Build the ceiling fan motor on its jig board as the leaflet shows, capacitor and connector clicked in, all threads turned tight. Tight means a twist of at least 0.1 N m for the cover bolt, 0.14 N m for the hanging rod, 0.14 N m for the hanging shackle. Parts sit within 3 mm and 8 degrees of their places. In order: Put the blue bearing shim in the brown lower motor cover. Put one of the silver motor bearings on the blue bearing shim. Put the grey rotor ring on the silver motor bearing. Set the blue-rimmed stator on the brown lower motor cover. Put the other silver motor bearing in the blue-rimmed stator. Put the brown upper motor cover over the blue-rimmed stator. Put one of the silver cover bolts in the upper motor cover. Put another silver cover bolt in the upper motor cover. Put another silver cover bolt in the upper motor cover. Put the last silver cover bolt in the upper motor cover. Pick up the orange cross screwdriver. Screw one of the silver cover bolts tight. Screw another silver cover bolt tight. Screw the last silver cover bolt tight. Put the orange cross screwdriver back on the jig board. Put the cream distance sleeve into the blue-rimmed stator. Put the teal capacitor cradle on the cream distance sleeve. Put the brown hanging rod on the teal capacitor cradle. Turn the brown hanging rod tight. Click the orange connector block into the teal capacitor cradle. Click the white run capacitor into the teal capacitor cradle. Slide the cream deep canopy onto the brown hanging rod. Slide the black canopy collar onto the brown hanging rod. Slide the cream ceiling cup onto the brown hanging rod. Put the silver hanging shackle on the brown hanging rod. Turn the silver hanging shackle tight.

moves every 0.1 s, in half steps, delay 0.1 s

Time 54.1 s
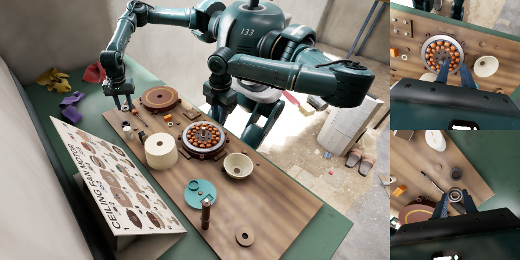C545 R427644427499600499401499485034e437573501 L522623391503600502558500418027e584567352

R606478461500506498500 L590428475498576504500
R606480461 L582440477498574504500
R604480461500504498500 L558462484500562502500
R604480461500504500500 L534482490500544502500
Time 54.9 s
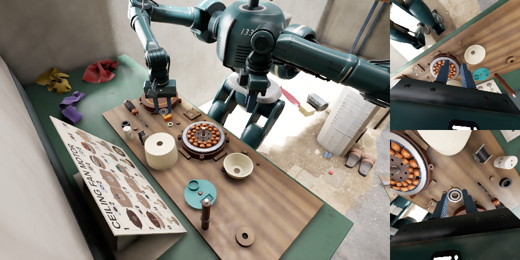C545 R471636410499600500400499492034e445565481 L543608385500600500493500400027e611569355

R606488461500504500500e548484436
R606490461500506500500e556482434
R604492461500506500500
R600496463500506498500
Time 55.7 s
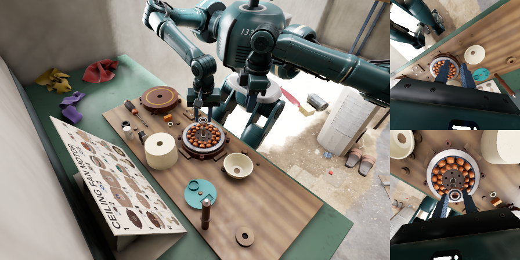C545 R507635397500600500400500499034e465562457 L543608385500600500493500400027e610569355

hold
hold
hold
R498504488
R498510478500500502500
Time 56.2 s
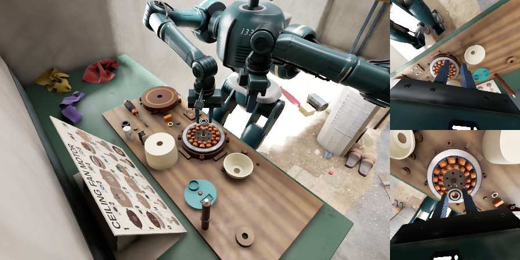C545 R507636397500600500400500498034e465563457 L542608385500600500493500400027e610569355

R498514482
R500512492
R500510498
R500512500
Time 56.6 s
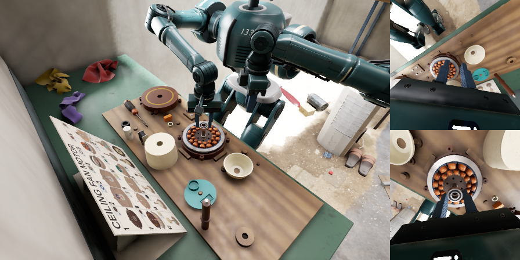C545 R507638394499600500400499498034e467565455 L542608385500600500493500400027e610569355

R500522500
R500532500
R500536500
R500534500
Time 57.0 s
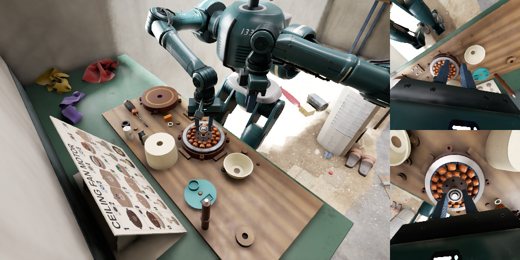C545 R507644394499600500400499498034e467567454 L542608385500600500493500400027e610569355

R500526500
R500516500
hold
hold
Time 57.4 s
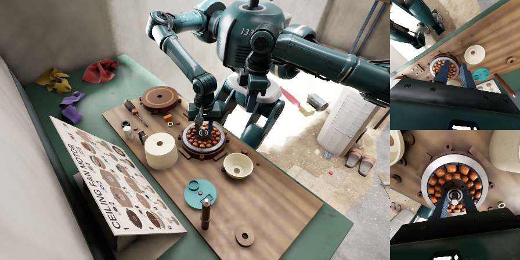C545 R507648394499600500400499498034e467570453 L542608385500600500493500400027e610569355

hold
R500500500500500500510
R500500500500500500504
R500484500
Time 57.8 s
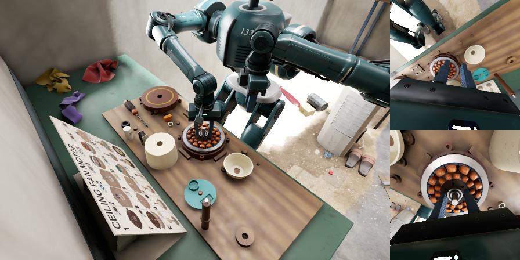C545 R507648394499600500400499498044e467570453 L542608385500600500493500400027e610569355

R500458500
R494434506500508500500
R484422514500520500500
R462438534500536500500 L492502510
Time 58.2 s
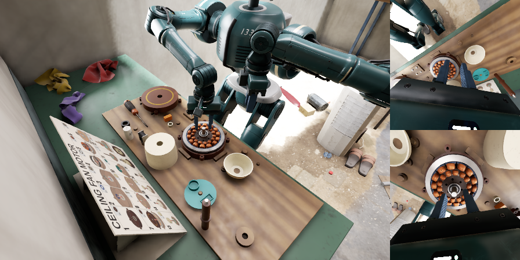C545 R506639394499600500400499502038e467566455 L543608385500600500493500400027e610569355

R432472559500550500500 L476504528
R409502579500558500490 L456512548e438470492
R401512585500560500500 L440524566e414464491
R405516585502554498500 L435532574e394468495
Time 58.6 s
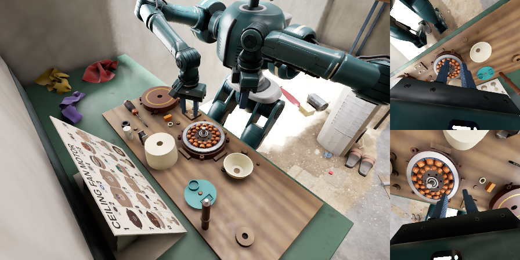C545 R491634407499600500408499538031e457559467 L536610392500600500493500400027e603566354

R405516583502552498500 L435538578e384474501
R403518585502552500500 L433540579e380480509
R405518583500550502500 L433540579e380486519
R407522583500550500500 L435542576e382494527
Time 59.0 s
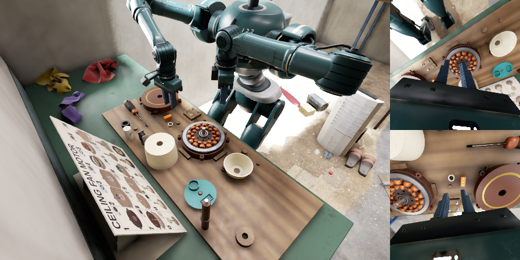C545 R471637425500600500428500570028e445558488 L523618408500600500493500400027e580560354

R405522583500550500500 L435542576e384502535
R403522585502550500500 L433542577e388506543
R405522583502550500500 L433542577e394508551
R405526583500554500500 L433546577
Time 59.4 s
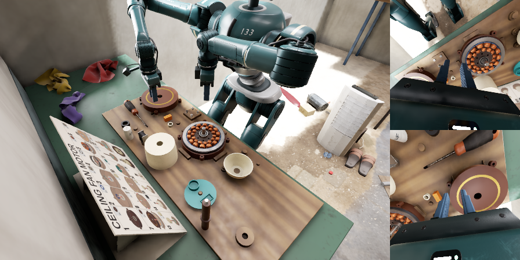C545 R451642442500600500458500591028e439560509 L509627424500600500493500400027e555560362

R405528581500558500500e495540592 L433546577
R419526571500556500500e499544576 L433546577
R444522548502548500500e498542550 L435546574
R470516526502532502500 L437546572
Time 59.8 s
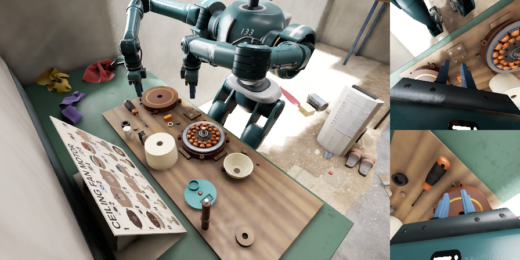C545 R433647458501600499497501600028e438567528 L496636440500600500493500400027e535563374

R488508510 L437548570
L442546564
R500498500500500500500 L454538550
L470528530
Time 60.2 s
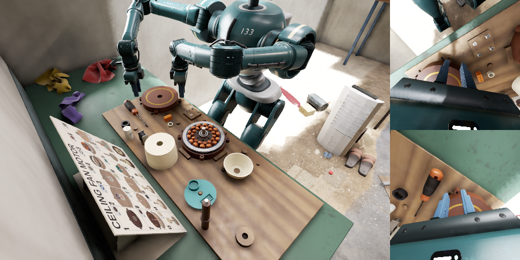C545 R431649460500600500507500600028e438571532 L484646455500600500493500400027e521571389

hold
L496502502
L500500500500500500500
L500500500
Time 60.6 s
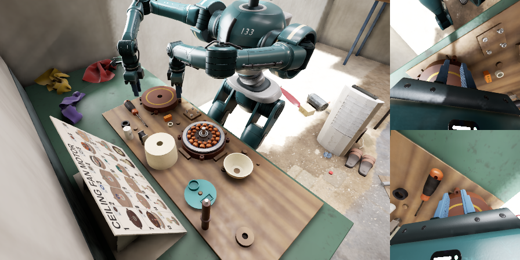C545 R431648460500600500507500600028e438571532 L481648458500600500493500400027e518573394

R502510502 L502508500
R506524504 L504522502498504500500
R506536506502500502500 L506534502
R504538504 L504538502
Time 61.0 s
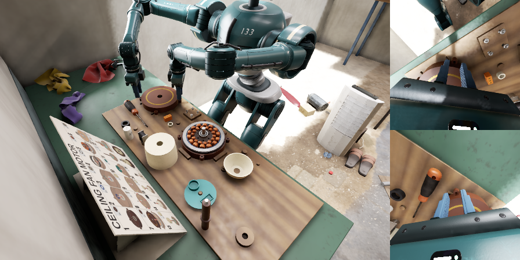C545 R432652461500600500507500600028e438572532 L482651458500600499491499400027e518574394

R502532500500500500500 L500532500
R500524500 L500524500
R500514500 L500514500
R500506500 L500506500
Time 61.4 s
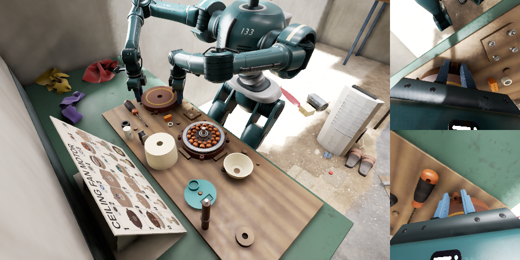C545 R432658461500600501507499600028e437574530 L482657458500600499491499400027e517578395

R500502500
R500500500500500500479 L500500500500500500480
R500500500
hold
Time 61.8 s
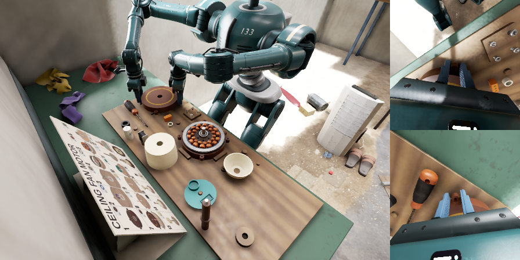C545 R432658461500600501507499600021e437574530 L482658458500600499491499400019e517578395

hold
hold
hold
R504484492 L506484492
R512466482 L514466482
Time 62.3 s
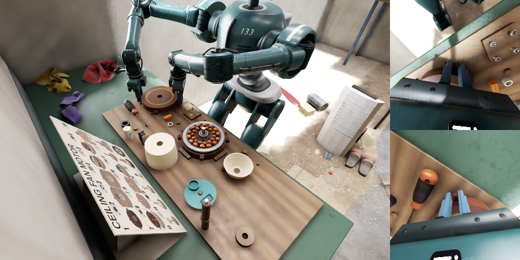C545 R432658461500600501507499600016e437574530 L482658458500600500491500400016e517578395

R526456464 L528458466
R538460448e498472454 L540460452
R544464440 L546462442
R546466438 L546464440e550468440
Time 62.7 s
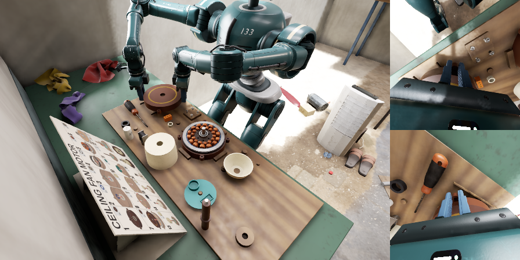C545 R438650453500600501507499600016e437571525 L488650450500600499491499400016e522573388

R546466438 L548468440e554468442
R546468436500498500500 L548470440e558476442
R546470436 L548470438e562480444
R546470436 L548472438500498498500e566480448
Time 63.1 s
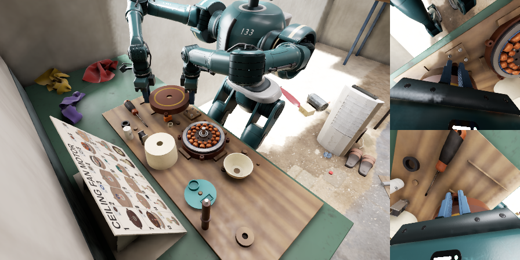C545 R448644440500600501507499600016e437566512 L498643437500600500491500400016e533567375

R548472436 L550474438e570480451
R548472436 L550474438e574484453
R546472436 L550474438e578490455
R546474436500498502500 L548476438e580494459
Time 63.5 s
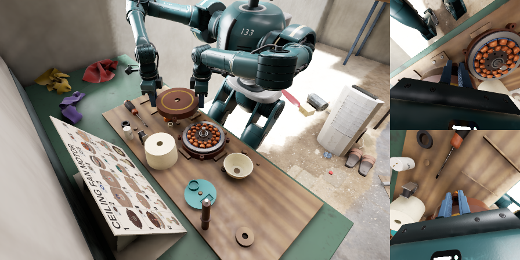C545 R458639426500600501507499600016e440563498 L508638424500600500492500400016e547564365

R546476436 L548478438e586496461
R546480438 L548480438e588500465
R538486448 L542488448500500500500e574502477
R528492460 L532496460e558502486
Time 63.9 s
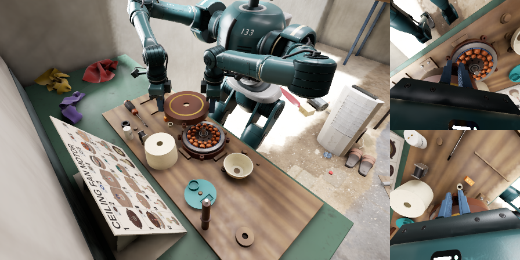C545 R467634413499600501506499600016e445561484 L517633411500600500492500400016e565563357

R514496478 L518500478
R504500492
hold
hold
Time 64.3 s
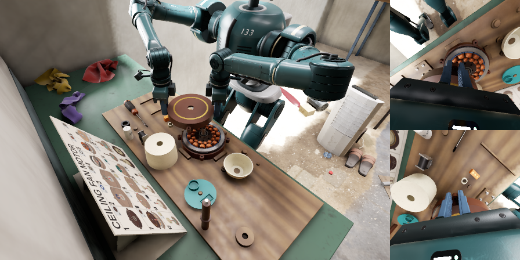C545 R470634409499600501506499600016e448561478 L520634407500600500492500400016e573564354

hold
B500505500
B500513501
B499521502
B499527503
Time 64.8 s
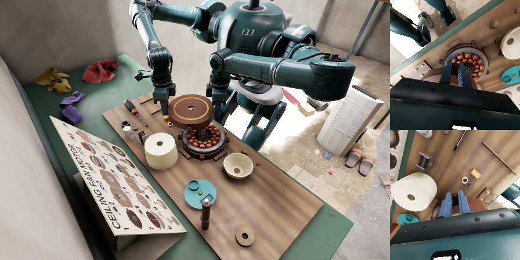C545 R471634408499600501505499600016e449561477 L521633405500600500492500400016e574564353

B499530503
B499529503
B499525502
B499518501
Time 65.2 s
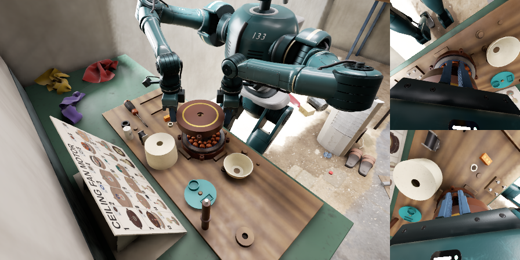C545 R480634398499600501505499600016e458561467 L530634396500600500493500400016e583564344

B500509501
hold
R496498502
hold
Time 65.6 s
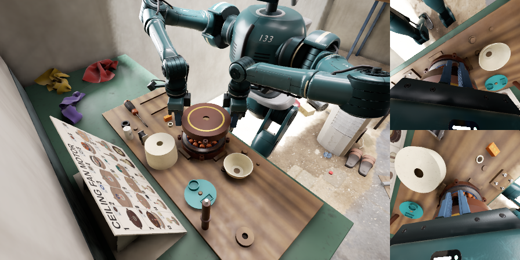C545 R484634394499600501504499600016e461561463 L534634392500600500494500400016e587564341

hold
hold
R496520502 L498520500
R494542502 L494540500
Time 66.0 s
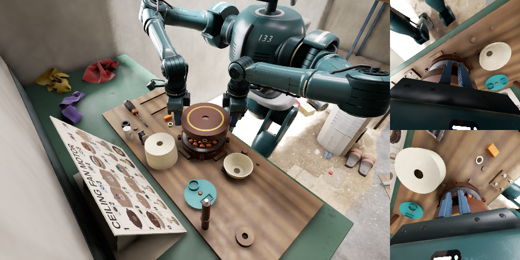C545 R484634394499600501504499600016e461561463 L534634392500600500494500400016e587564341

R494552502500502500500 L494550500500502500500
R494544502 L494544500
R498526502 L498528500
hold
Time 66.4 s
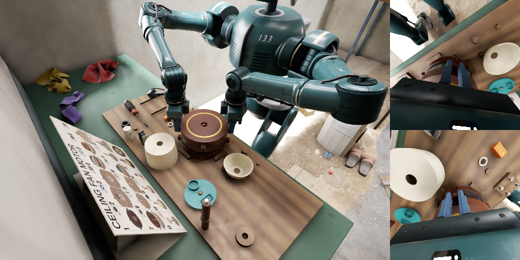C545 R483643395499600501505499600016e460566462 L532643393500600500493500400016e584568340

hold
R500498500
hold
R498502504500502500500 L500502500500502500500
R498506506500504500500 L498504498498504498500
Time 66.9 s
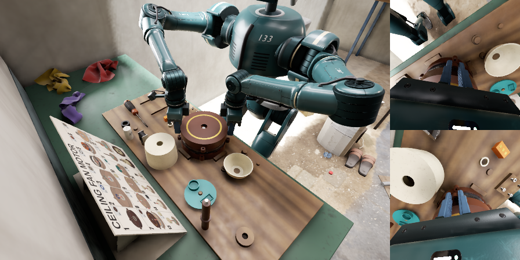C545 R483645395499600501505499600016e460566462 L532644392500600500493500400016e584569340

R498508506500504500500 L498508498498504498500
R498508504500502500500 L500510500
R500510502 L500510500
R500510502 L502510500
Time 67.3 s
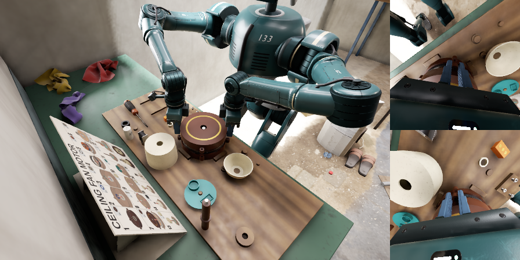C545 R482646395499600500508500600016e459567463 L532646392500600500490500400016e583570340

R500510502 L502510500
R500510500500500500500 L502510500
R500510500 L502512500
R500510500 L500512500
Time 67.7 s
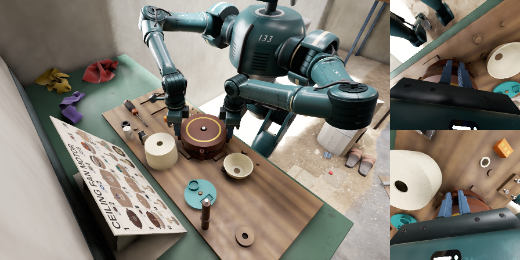C545 R482649396499600500508500600016e459568462 L532648392500600499490499400016e582572340

R500510500 L500510500
R500510500 L500510500
R500510500 L500510500
R500510500 L502510500e498500500
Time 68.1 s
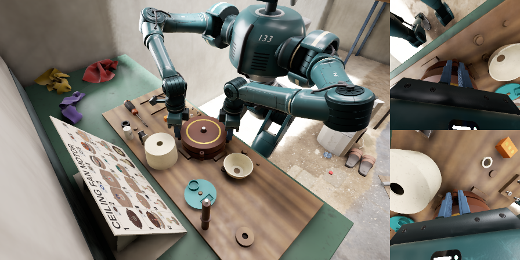C545 R482651396499600500508500600016e459570462 L532651392500600499490499400016e581573340

L502506500e496498502
Le500498500
hold
hold
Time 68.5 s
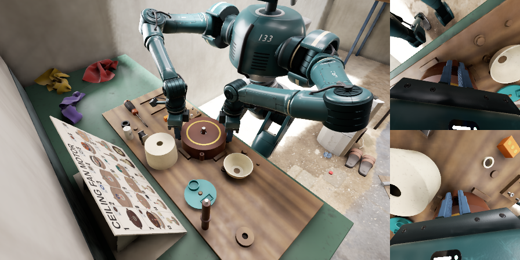C545 R482653396499600500508500600016e459570461 L532652392500600500490500400016e581573340

R500502502500500500510 L500502500500500500510
hold
hold
R500500500
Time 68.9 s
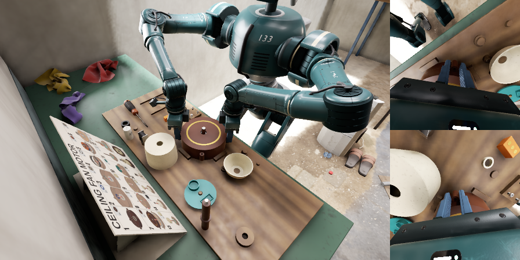C545 R482653396499600500508500600025e459571462 L532652392500600500490500400026e581573340

R500498500 L500498500
R500482500 L500480500500496500500
R502460500 L500458500500490500500
R506436510500494500500 L500446496500466500500
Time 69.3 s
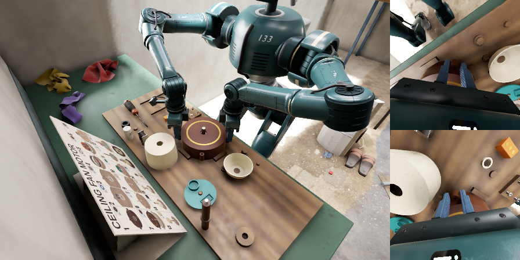C545 R482651396499600500508500600026e459570462 L532650392500600499492500400026e581573340

R508424526500486500495 L502444490500440500500e522466502
R516440552500478500500 L502444486500424500500e526466502
R527470578500474500500 L502442482502420500520e530468504
R531504590500472498500 L502442480502420500500e534470502
